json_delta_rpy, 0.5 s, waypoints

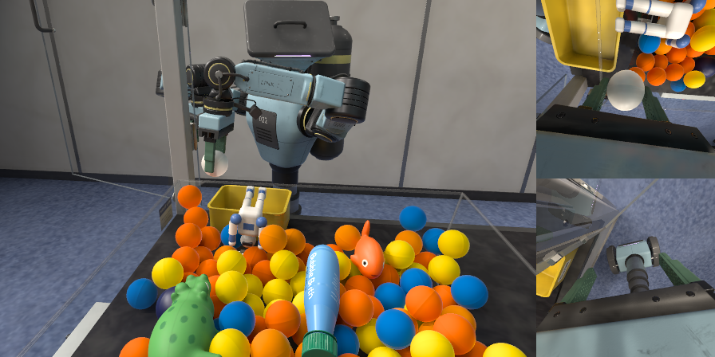R 357 10 1056, 0 0 -100, 0 -100 0, 110. L 489 301 1098, 11 -4 -99, 77 63 6, 58. Camera 895 1017 1390, -58 -72 -38, -78 62 0

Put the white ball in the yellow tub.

{"right": {"position": {"x": 0.4, "y": 0.0, "z": 0.0}}, "left": {"position": {"x": -72.9, "y": -21.2, "z": -6.0}, "rotation": {"roll": 12.9, "pitch": 8.1, "yaw": -32.7}, "grip": 0.51}}
